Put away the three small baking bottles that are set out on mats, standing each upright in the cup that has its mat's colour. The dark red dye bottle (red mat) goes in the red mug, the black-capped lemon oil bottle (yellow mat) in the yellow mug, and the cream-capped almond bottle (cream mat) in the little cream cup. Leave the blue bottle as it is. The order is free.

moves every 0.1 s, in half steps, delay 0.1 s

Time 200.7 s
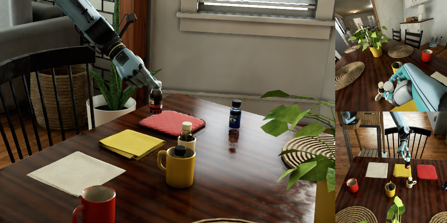C521 R491627633572569510514500401014t515526624i515564626m507545563r490542556l478541551e380528637

R458496379500520500500
R458498379500520500500
R460496380500518500500e497478470
R458498380500518500500e499482471
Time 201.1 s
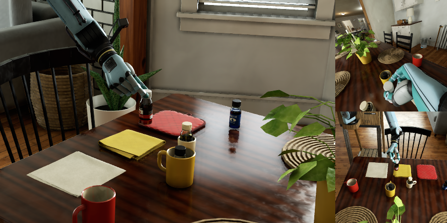C521 R484626610573569501502500400014t515526624i515564626m507545563r490542556l478541551e380523631

R458496379500520500500e501484471
R458496380500520500500e503486468
R460498380500520500500e506488466
R460498380500518500500e507490463
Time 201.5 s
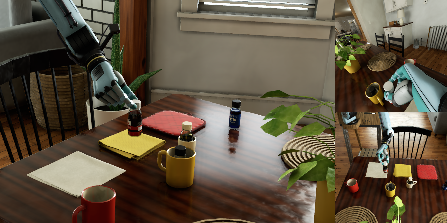C521 R477626589572569493491500400014t515526624i515564626m507545563r490542556l478541551e380520626

R458498380500520500500e507490463
R458496379500520500500e509494461
R458496380500520500500e511496460
R458498380500518500500e512498458
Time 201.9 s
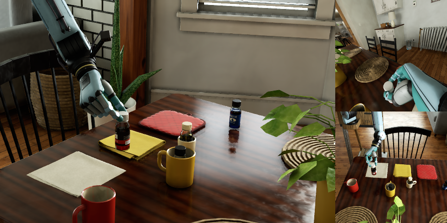C521 R470626566571569485479500402014t515526624i515564626m507545563r490542556l478541551e381518619

R460498380500518500500e514500457
R460498380498520500500e514502455
R462498386500518500500e514504457
R464496394500518500500
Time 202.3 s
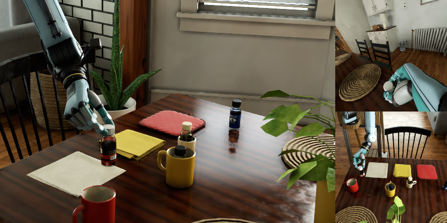C521 R463626544569569476468500405014t515526624i515564626m507545563r490542556l478541551e383518611

R469496415500514500500
R477496440500510500500
R488496468
hold
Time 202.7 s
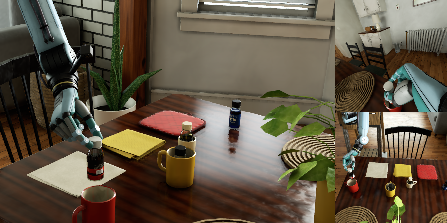C521 R458626528566569470459500409014t515526624i515564626m507545563r490542556l478541551e385519605

hold
hold
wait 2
R497498503
R497498505
